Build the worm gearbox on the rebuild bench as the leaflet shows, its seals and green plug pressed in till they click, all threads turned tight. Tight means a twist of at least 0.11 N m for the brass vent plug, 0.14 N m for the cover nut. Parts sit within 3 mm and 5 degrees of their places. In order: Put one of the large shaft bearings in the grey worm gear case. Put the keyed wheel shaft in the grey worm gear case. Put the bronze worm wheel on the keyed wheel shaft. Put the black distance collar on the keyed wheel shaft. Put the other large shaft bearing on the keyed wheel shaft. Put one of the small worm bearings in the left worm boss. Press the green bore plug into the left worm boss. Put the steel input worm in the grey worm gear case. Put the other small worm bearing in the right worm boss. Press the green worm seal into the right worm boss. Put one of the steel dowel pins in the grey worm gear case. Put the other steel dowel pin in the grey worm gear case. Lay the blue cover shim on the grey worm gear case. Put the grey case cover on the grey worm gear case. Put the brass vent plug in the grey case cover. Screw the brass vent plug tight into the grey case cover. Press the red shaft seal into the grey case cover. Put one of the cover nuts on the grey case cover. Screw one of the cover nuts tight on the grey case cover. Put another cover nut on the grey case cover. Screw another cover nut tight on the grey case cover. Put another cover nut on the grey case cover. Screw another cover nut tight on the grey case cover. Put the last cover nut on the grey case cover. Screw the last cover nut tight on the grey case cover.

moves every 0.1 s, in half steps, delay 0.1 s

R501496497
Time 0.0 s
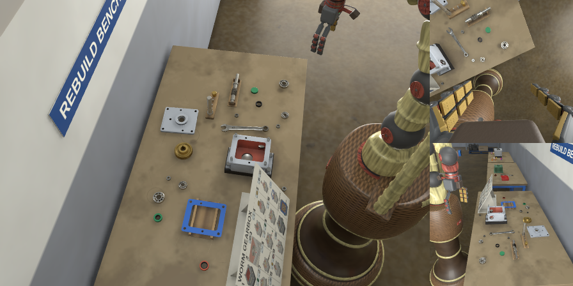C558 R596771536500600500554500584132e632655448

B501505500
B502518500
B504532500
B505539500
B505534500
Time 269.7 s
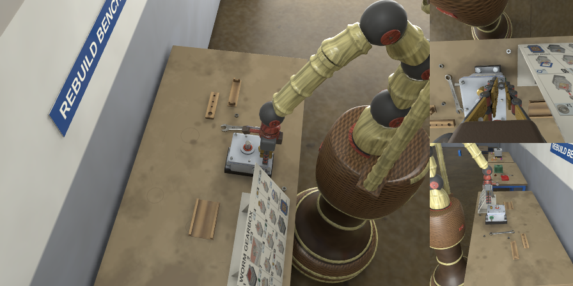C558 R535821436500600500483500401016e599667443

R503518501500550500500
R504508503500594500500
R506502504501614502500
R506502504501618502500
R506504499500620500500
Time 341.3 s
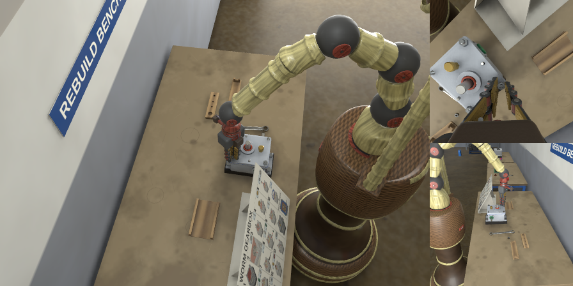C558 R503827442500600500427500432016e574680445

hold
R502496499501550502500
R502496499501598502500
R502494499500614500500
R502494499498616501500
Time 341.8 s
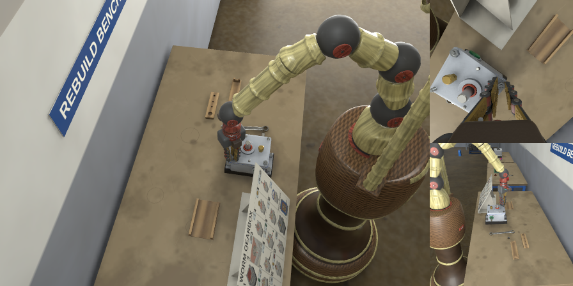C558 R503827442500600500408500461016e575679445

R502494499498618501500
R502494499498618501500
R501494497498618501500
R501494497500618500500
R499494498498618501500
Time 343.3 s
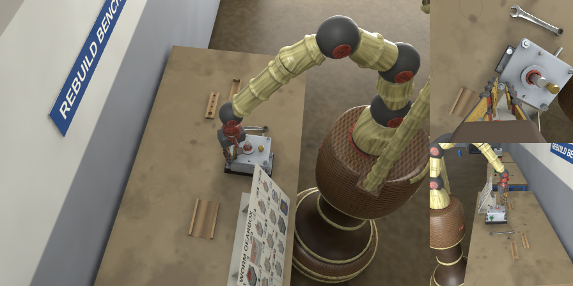C558 R503827442501600500597499526016e574680445

R502494499501616502500
R502494499498618501500
R503494501498618501500
R503494501501616502500
R503494501500608500500
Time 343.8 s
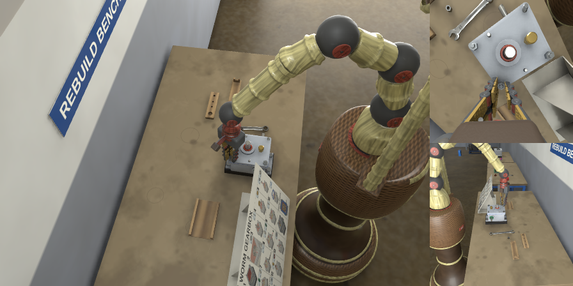C558 R503827442500600500567500426016e574679445

R502494499500570500500
hold
hold
hold
R502494499498500501510
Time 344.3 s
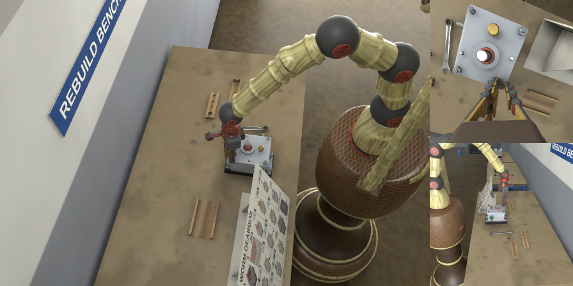C558 R503827442500600500522500402016e574679445

hold
hold
R504494500
hold
hold
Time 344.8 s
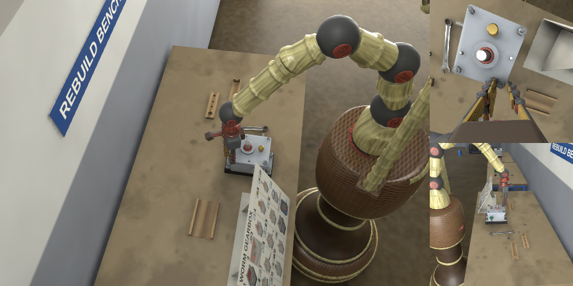C558 R503827442500600500521500402026e575679445

R503498501500474500500
R503498501501428502500
R503496501501396502500
R504496500500384500500
R503496501500384500500
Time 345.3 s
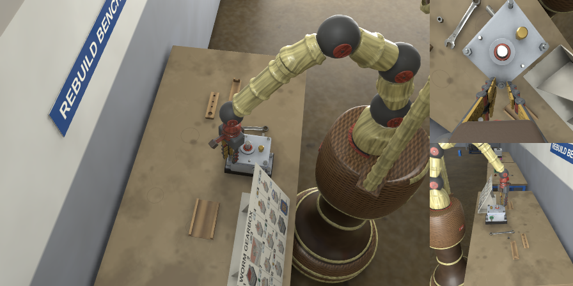C558 R503827442500600500571500429026e575679445

R503496501500384500500
R503496501501384502500
R503496501501384502500
R504496500500384500500
R504496500500384500500
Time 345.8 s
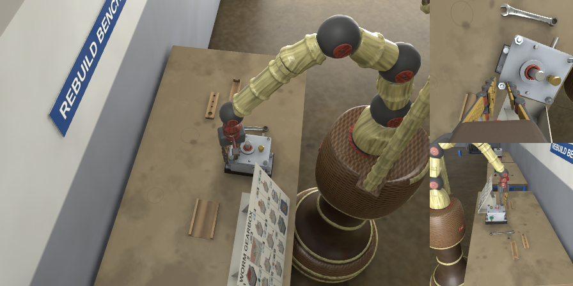C558 R503827442500600500595500531026e575679445

R503498501500384500500
R503498501500384500500
R503496501501386502500
R503496501501386502500
R503496501500384500500
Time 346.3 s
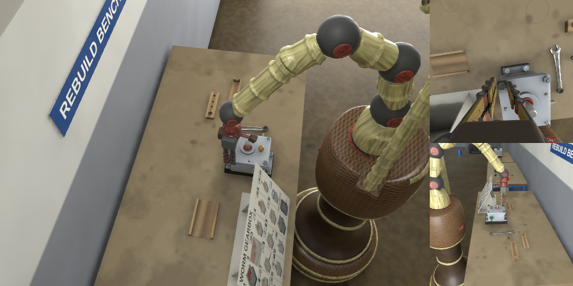C558 R503827442499600500517500598026e575679445

R503496501500384500500
R503496501501384502500
R503498501501384502500
R504498500500384500500
R504496500500384500500
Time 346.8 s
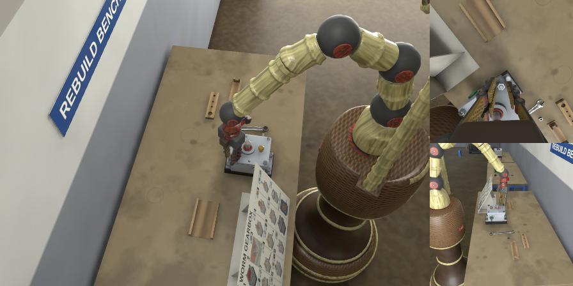C558 R503827442500600500421500561026e575679445

R503496501501384502500
R503496501501384502500
R503496501500384500500
R503496501500384500500
R503498501501410502474
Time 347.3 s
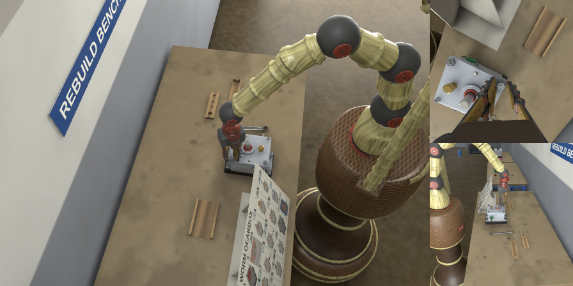C558 R503827442500600500410500457026e575679445

R503496501501456502500
hold
hold
hold
hold
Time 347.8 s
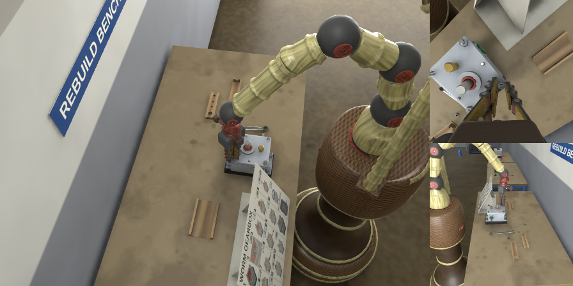C558 R503827442500600500427500432017e575679445

hold
hold
hold
hold
R502496499500548500500
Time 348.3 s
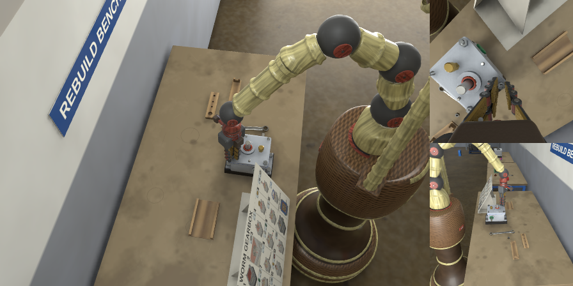C558 R503827442500600500426500432016e575679445

R502496499500598500500
R502496499498616501500
R502496499498616501500
R502496499498618501500
R502496499498618501500
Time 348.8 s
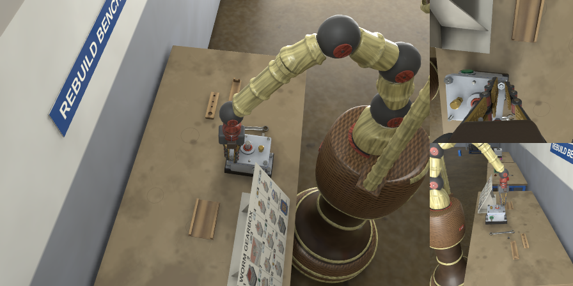C558 R503827442500600500401500514016e575679445

R502496499498618501500
R502496499500618500500
R502496499500618500500
R502496499498618501500
R502496499498618501500
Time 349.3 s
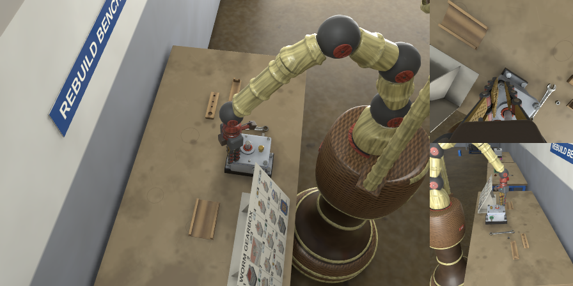C558 R503827442500600500468500595016e575679445

R502496499498616501500
R502496499498616501500
R502496499498616501500
R502496499500616500500
R502496499500616500500
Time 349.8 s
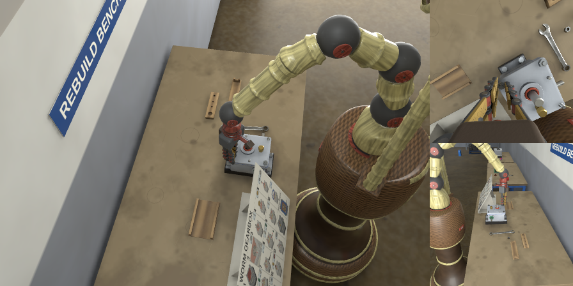C558 R503827442500600500569500572016e575679445

R502496499498616501500
R502496499498616501500
R502496499500616500500
R502494499500616500500
R502494499500616500500
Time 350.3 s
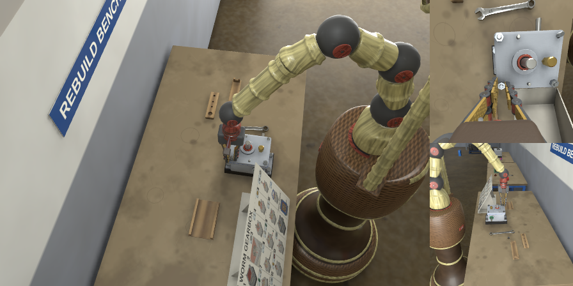C558 R503827442500600500596500472016e575679445

R502494499500616500500
R502494499498616501500
R502494499498608501500
R502494499500568500500
hold
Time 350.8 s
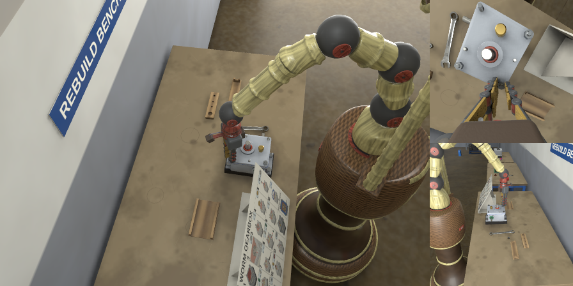C558 R503827442500600500526500403016e575679445

hold
hold
R502494499498500501510
R502494499498500501509
hold
hold
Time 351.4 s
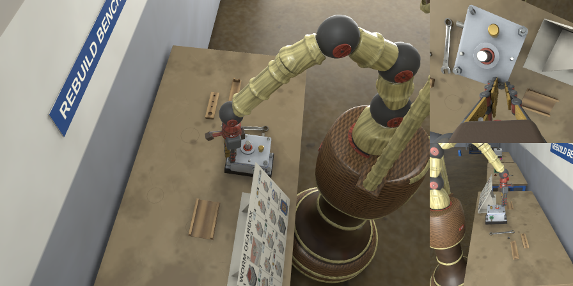C558 R503827442500600500521500402016e575679445

hold
hold
hold
hold
R504498503501474502500
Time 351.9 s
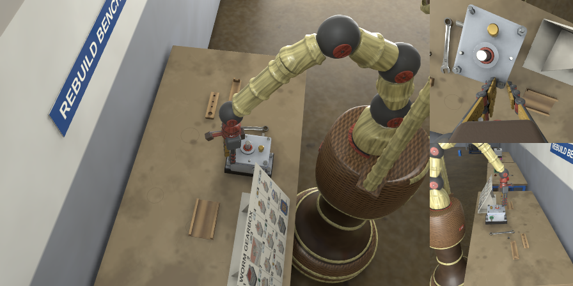C558 R503827442500600500522500402027e575679445

R504496500501428502500
R504496500500394500500
R503496501500384500500
R503498501500384500500
R503496501501384502500
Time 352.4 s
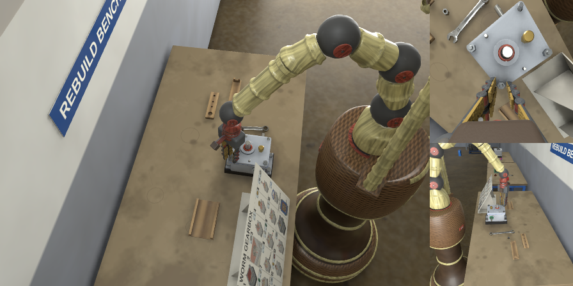C558 R503827442500600500579500438025e575679445

R503496501501384502500
R504496500500384500500
R504496500500384500500
R503496501500386500500
R503496501501386502500
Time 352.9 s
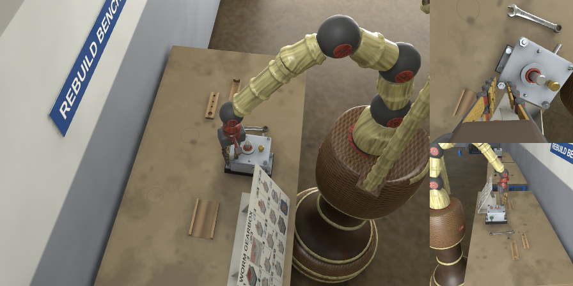C558 R503827442500600500591500541026e575679445

R503498501501384502500
R503498501500384500500
R503496501500384500500
R503496501501384502500
R503496501501384502500
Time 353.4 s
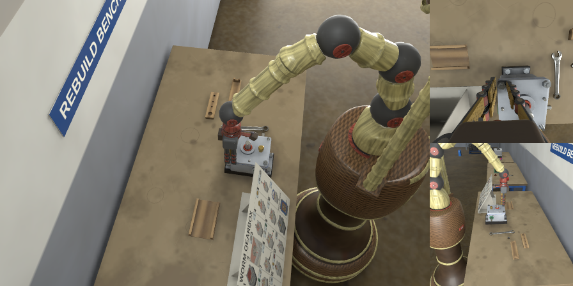C558 R503827442500600499506501600025e575679445

R503496501502384499500
R503496501502384499500
R503498501500384500500
R503496501498384501500
R503496501501384502500
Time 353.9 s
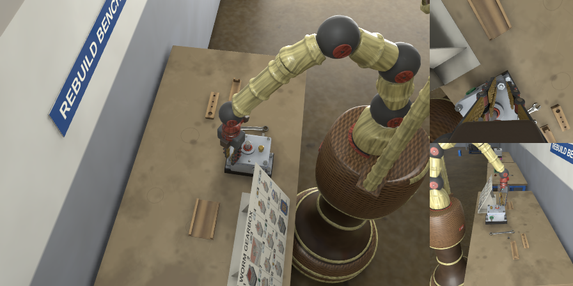C558 R503827442500600500414500551025e575679445

R504496500501384502500
R503496501500384500500
R500496504500386500500
R498498505500412500475
R501498502500456500500
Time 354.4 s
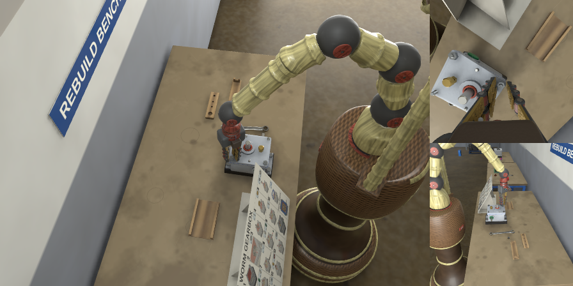C558 R503827442500600500415500448025e575679445

R503496501
hold
hold
hold
hold
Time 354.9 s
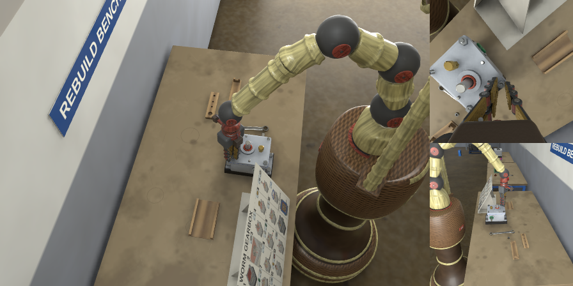C558 R503827443500600500427500432017e574680445

hold
hold
hold
hold
hold
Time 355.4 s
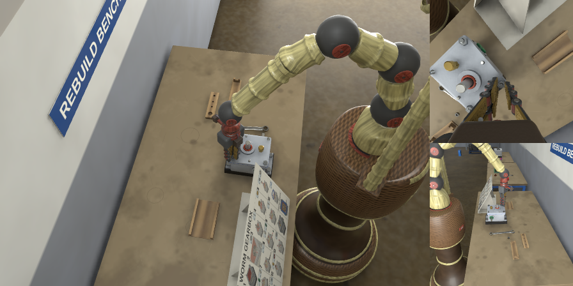C558 R503827443500600500426500432016e574680445

R503496501499546503500
R503496501499592503500
R504496500500610500500
R504496500500612500500
R504496500498612501500
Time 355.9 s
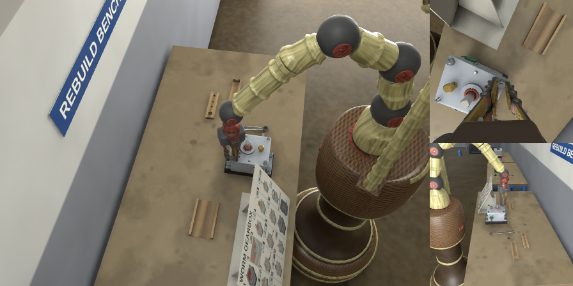C558 R503827443500600500402500480016e575679445

R504496500498612501500
R504496498500612500500
R504496498500612500500
R504496498498612501500
R503496496498612501500
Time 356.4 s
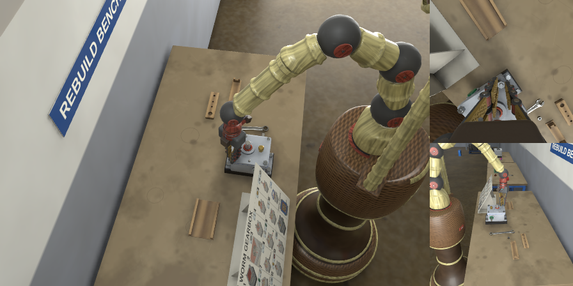C558 R504827442500600501433500575016e575679445

R503496496498610501500
R503496496498610501500
R501496497498612501500
R500496496498612501500
R500494496498612501500
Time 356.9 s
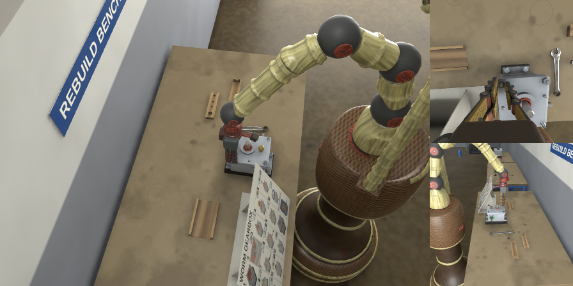C558 R504827442500600500530500595016e575679445

R498494496498612501500
R499494498498612501500
R499494498499612503500
R497494499501612502500
R497494499500610500500
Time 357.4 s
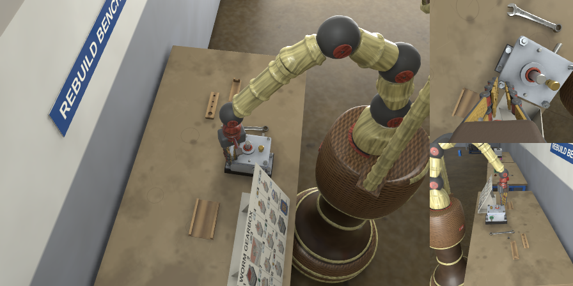C558 R503827441500600500598500521016e575679445

R498494501498610501500
R498494501499604503500
R500494500501566502500
R500494500500526500500
hold
